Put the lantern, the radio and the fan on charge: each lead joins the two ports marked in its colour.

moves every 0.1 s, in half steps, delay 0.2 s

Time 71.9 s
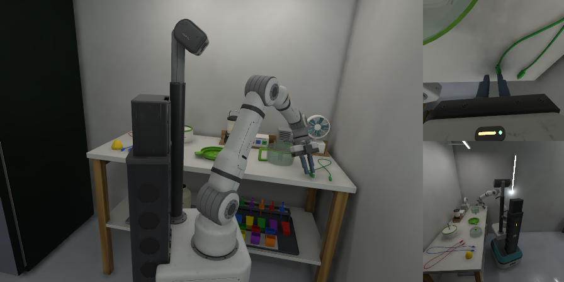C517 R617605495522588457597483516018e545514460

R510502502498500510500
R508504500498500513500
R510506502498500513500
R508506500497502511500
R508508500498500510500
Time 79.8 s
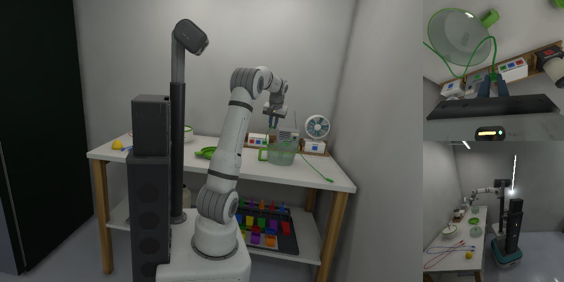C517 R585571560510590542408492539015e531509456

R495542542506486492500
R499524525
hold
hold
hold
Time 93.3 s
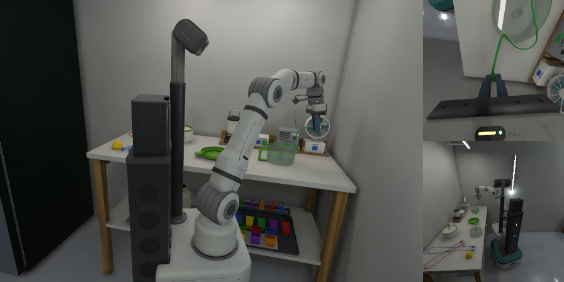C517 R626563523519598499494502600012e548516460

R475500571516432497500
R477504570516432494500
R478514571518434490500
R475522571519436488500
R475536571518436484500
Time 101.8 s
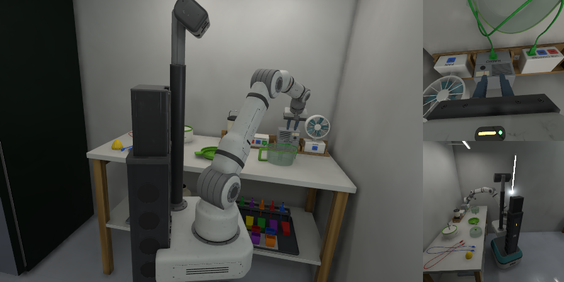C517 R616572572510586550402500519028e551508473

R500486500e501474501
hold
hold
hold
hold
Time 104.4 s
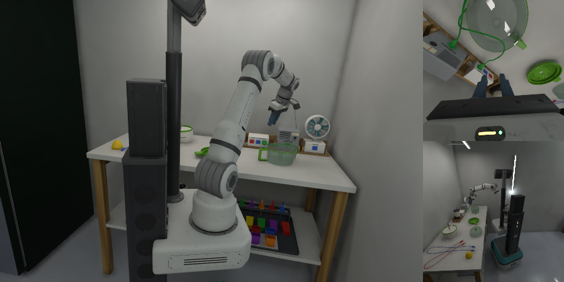C517 R581566559481594529427506432028e539494469

R496500501 B474500590
B472500601
R497498500500498500500 B470500611
B470500620
B470500627
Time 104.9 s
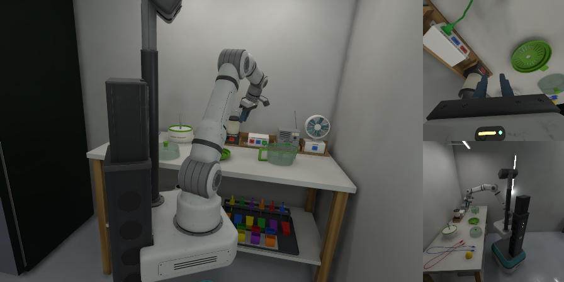C517 R542566569476594525440506420028e517494472

R499500501 B470499630
B471500630
B474500628
B475500621
B478500612
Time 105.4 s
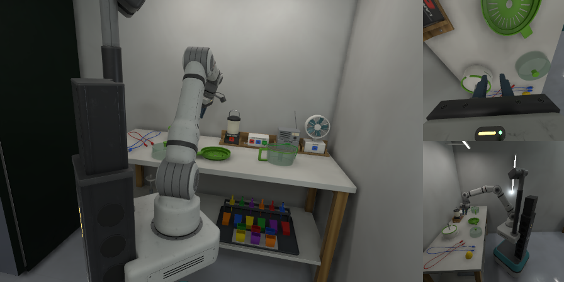C517 R483566571470594517465506406028e486494471

R503500500 B481500600
B484500588
R504500499 B487500571
B490500555
R504500502 B494500539
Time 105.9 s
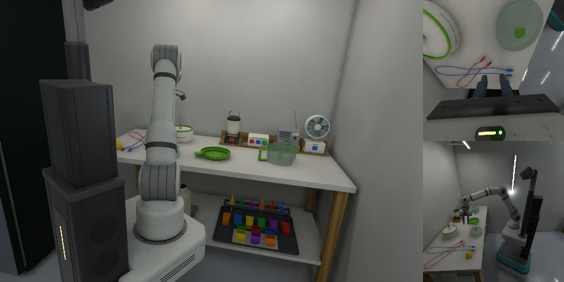C517 R433566562467594509490506401028e461494466

R504500502500502500500
hold
R503500500
hold
hold
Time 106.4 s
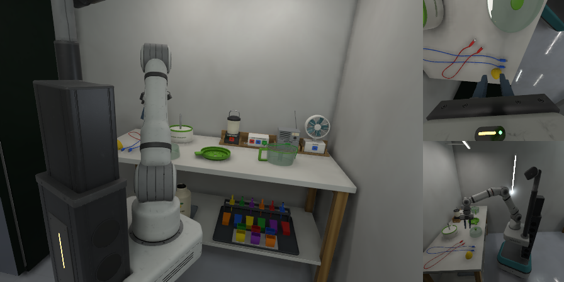C517 R418566557467594506498506400028e454494464

hold
hold
hold
R492510497499482499492 B500500500
R482522495499462499500
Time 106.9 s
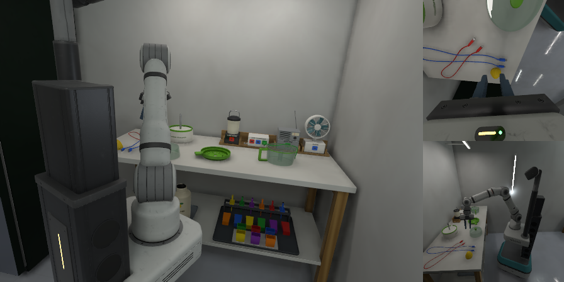C517 R418566557467594506499506400028e454494463

R473534497497448500500
R471538494497440503500
R469540493496434504500
R471540491497434506500
R471538491497434508500
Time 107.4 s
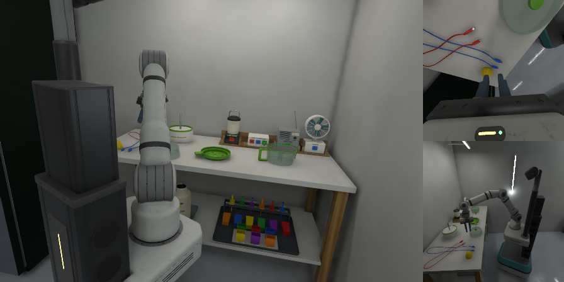C517 R413572556467594493534504406020e451500471

R471538491497436511500
R471540491495436512500
R472538490495436515500
R472540490495438518500
R474542489493444519500
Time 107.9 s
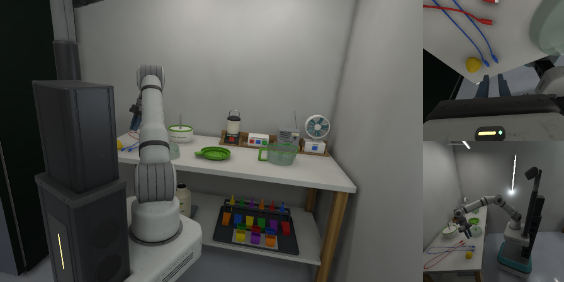C517 R405583554471591470581507442020e444513483

R479546489495462512500
R486546488498480507500
R493530490
hold
R500500500500500500500
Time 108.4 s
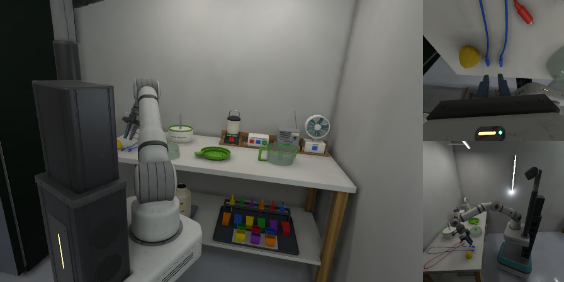C517 R399595551476586454597517480020e439524491

hold
hold
R500498500500500500504
hold
hold
hold
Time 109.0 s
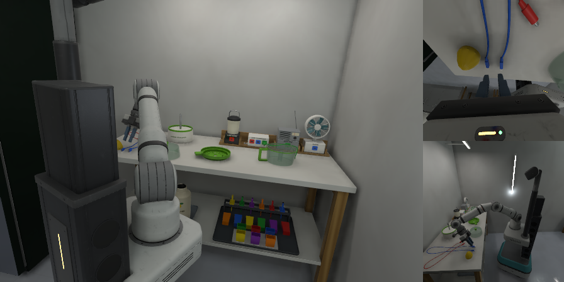C517 R398596551476585454597517481020e439525491

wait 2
R501512501498500486497
R500522503499500472496
R497528503499500466500
R497524500499500469497
R500522500498500477500
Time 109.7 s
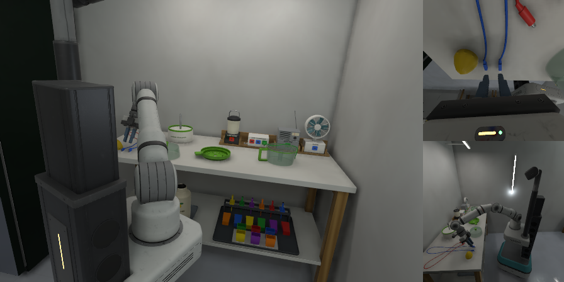C517 R398598551484587453598507481020e436528492

R499518501499500487500
R500516500500500494500
R500514500
hold
hold
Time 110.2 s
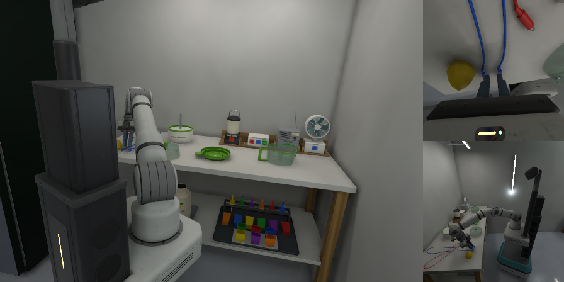C517 R398604551500588452598490481017e431535494

hold
R504502499
R507500499
R510500499
R510502499499500501500
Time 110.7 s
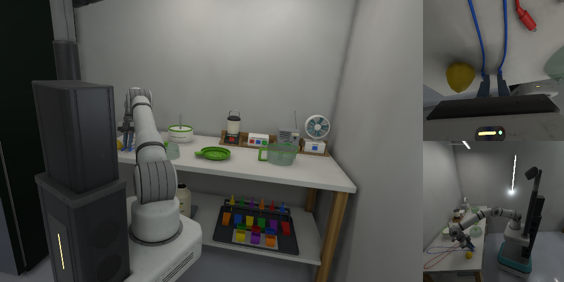C517 R398605551500588452598490481016e431535494

R510502499500500503500
R510504499
R511504498503500506500
R511506498502500509500
R510508499501500510500
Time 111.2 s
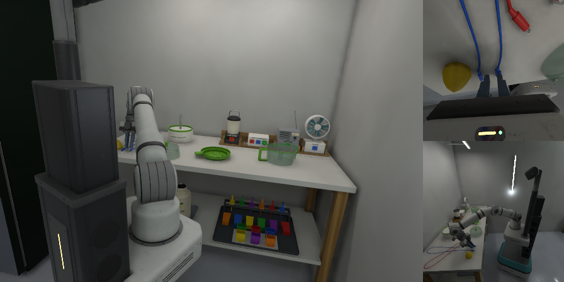C517 R400604551499588452598491481017e432533494

R507508499501500510500
R509508498
R509508498
R504508499498500489500
R503504500496498477500
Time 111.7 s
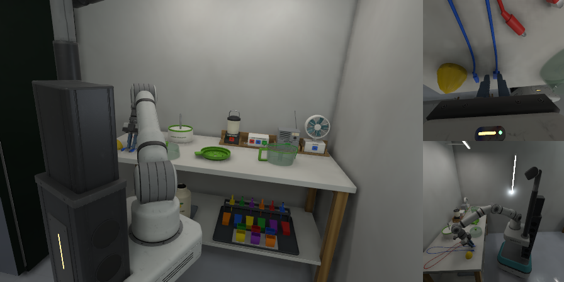C517 R403606550493588453598498481016e436529493

R500504500496496471500
R500504500494496470500
R501502499494496470500
R504502499496496474500
R507502499498496483500
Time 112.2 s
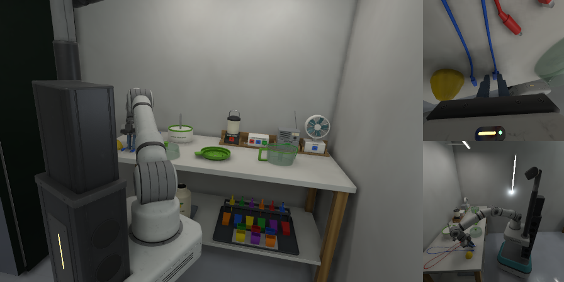C517 R404606550510586450596479483017e430536495

R510500499499496493500
R513500499
R511500498500498503500
R507502499498500513500
R504504499497502524500
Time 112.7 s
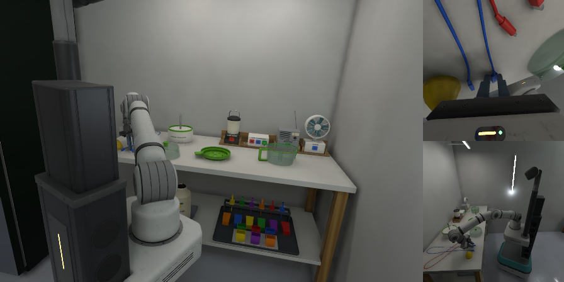C517 R406607550523583449593466486017e427541496

R503506500500502530500
R500508500501500531497
R500510500504500531500
R499512501503500530500
R501506499502500517497
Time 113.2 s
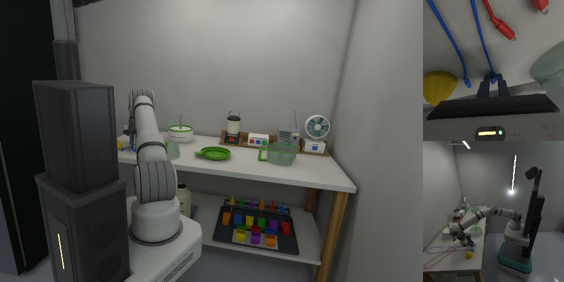C517 R407607550505586449598486486017e434534495

R500504500
R501504499500500500497
hold
hold
R500504500
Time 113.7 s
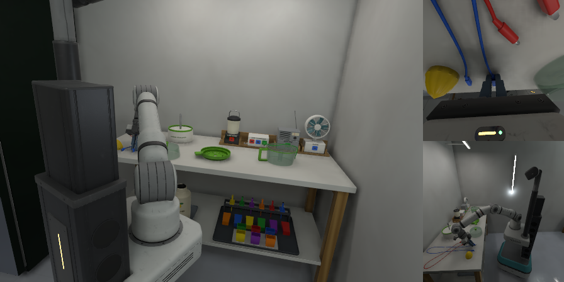C517 R407608550493586450599500486009e437531494

hold
hold
R500500500500500500516
R500498500
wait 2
R500498500
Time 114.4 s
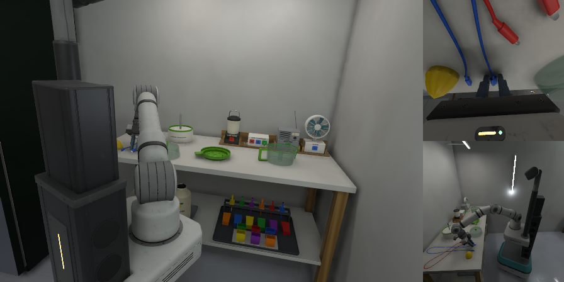C517 R407608550493586450599500486023e437531494

hold
hold
hold
hold
hold
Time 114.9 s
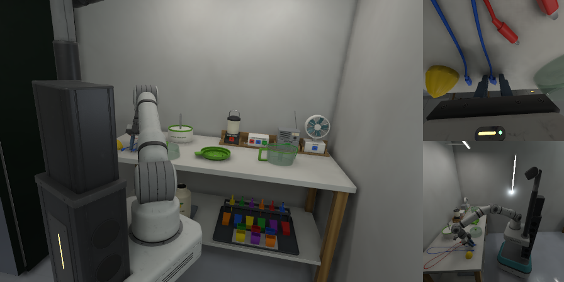C517 R407608550493586450599500486024e437530494

R494476500500500497500
R489454502499500493500
R481456503499500487500
R479474503499500487500
R484488501499500493500
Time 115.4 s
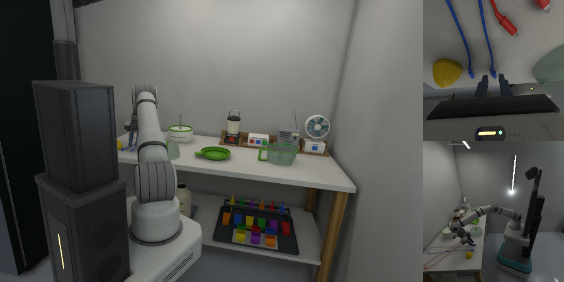C517 R406601550496586450599496486024e436530494

hold
R500500500499500499500
hold
hold
hold
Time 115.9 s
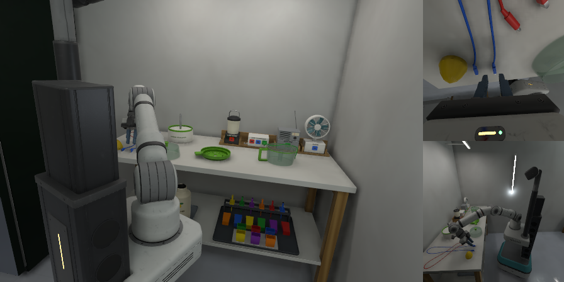C517 R403599551500586449599491486024e433533494

R490512492503494492497
R482522486505488485496
R481524488505488485500
R490518492502492490500
R496516496500498494497
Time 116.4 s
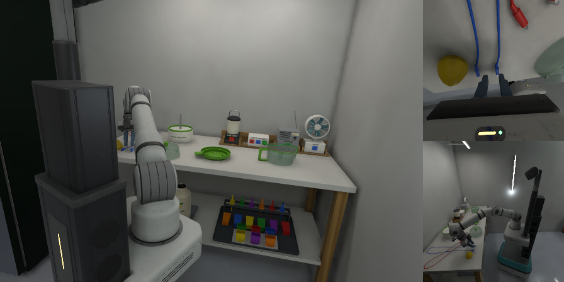C517 R400602549510587451598484491020e430533493

R499514499
R500510500500500500500
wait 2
R503504500
R503502500
R504500499
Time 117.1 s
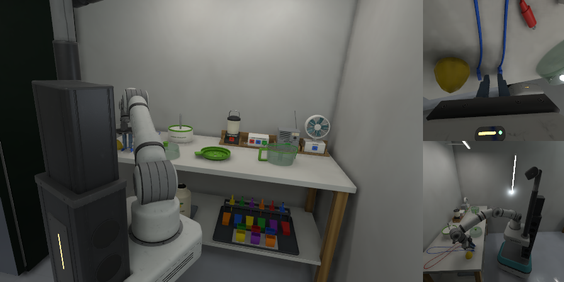C517 R400605548514587452598480493018e427535493

R507500499
R508500500500500506500
R508500500501500510500
R511500501502500511500
R511502501501500513500
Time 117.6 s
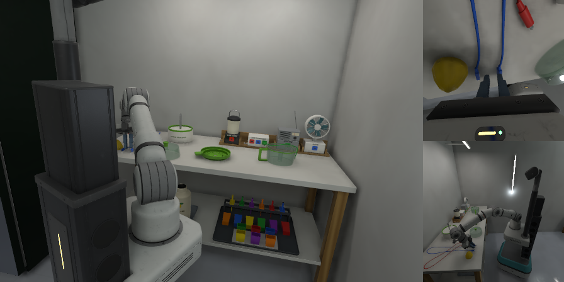C517 R401605548513587452598482493017e428534493

R511504501499500514500
R511506501502500514500
R510508502501500513500
R510510502499500511500
R508512500501500510500
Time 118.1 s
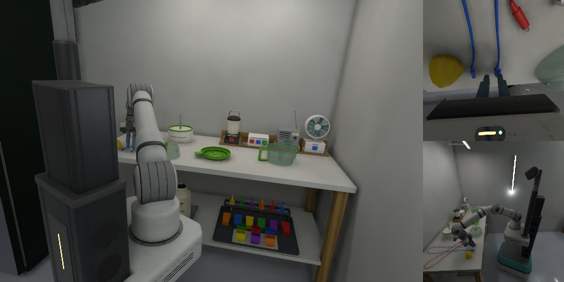C517 R404604548503588453600493493018e433528492

R509506498
hold
R501506501
hold
hold
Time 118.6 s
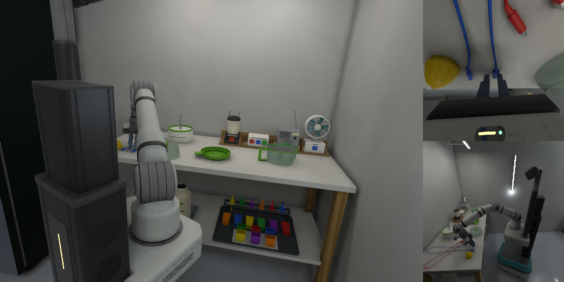C517 R406606548497588453600500493017e436527491

R500504500499500487500
R500504500499500474500
R497504500497500467500
R499502499497500467500
R500502500499500469500
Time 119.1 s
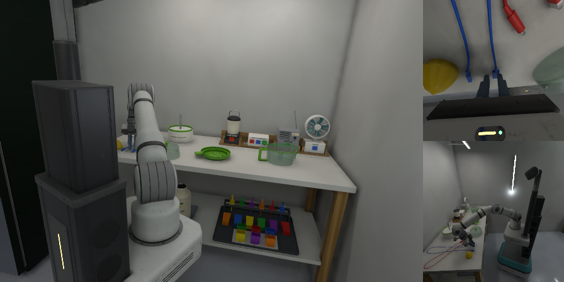C517 R405606548508588452599488493017e433529492

R501502499500500473500
R506500500499500484500
R510500502
R513500502
R511500501
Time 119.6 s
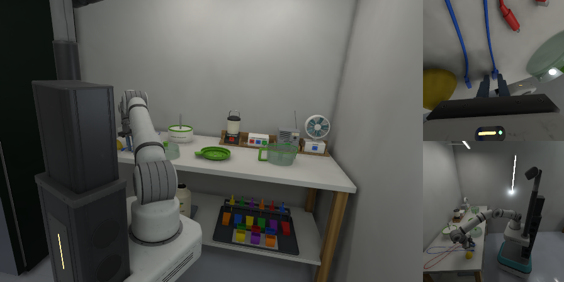C517 R406607548526583451594467493017e427537494

hold
hold
hold
R500502500498494513500
R501504501493492525500
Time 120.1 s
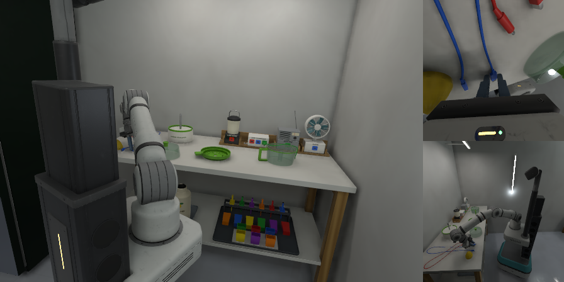C517 R408607548526583451594467493017e428536494

R503506500496494531500
R501510501498498531497
R499512501501500531500
R497514500500500530500
R499506499500500518496
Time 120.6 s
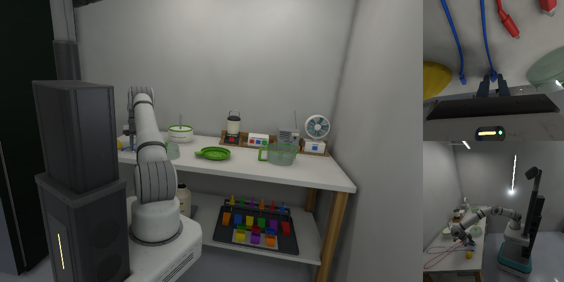C517 R409607548509586450599489498018e433532494

R500504500501500507509
R500502500500500500497
R500502500500500500496
R500502500500500500509
hold
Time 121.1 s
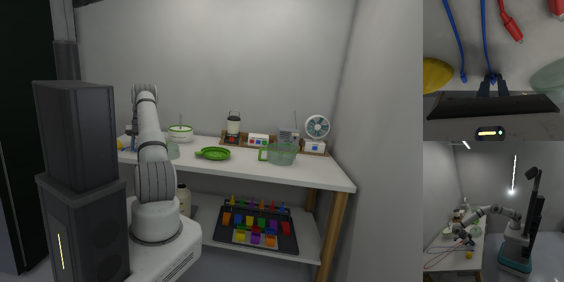C517 R408608548499587450600500498016e436529493

hold
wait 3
R500500500500500500510
R500498500
hold
hold
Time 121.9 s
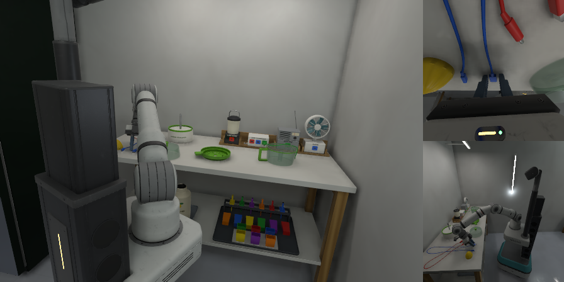C517 R408608548499587450600501498026e436529493

hold
hold
hold
R504476499
R509454498500500506500
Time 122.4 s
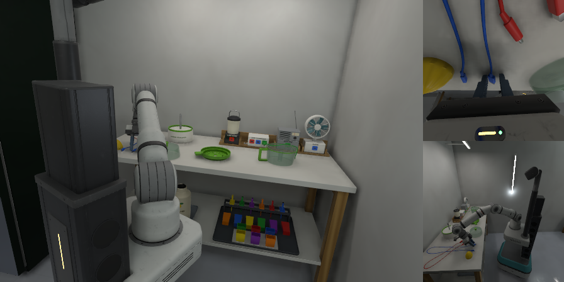C517 R408608548499587450600500498026e436529493

R517454498499500511500
R523472498499502514500
R516486499501502510500
R507494499
hold
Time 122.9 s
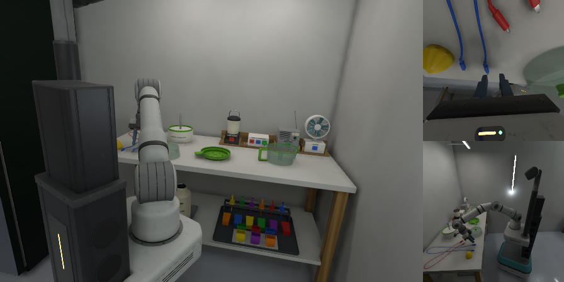C517 R412600548492586450600508497026e440524491

hold
hold
hold
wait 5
R482506500501502489497
R463512501500506476496
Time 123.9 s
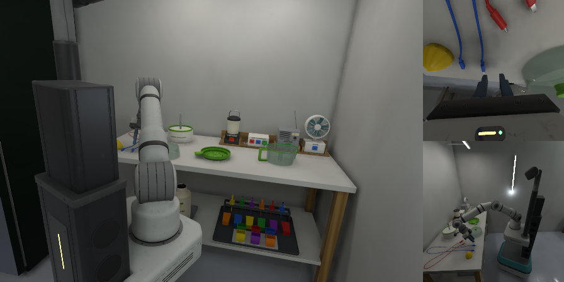C517 R413599548491586451600509497026e441523491

R453514502502508469500
R457512501503508470497
R465514500503506476500
R473516500501504483497
R486516502
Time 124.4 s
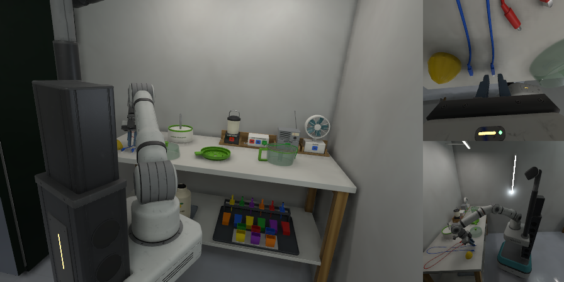C517 R404602548506587451599489492019e432530492

R496514501500500497500
R500508500
hold
hold
hold
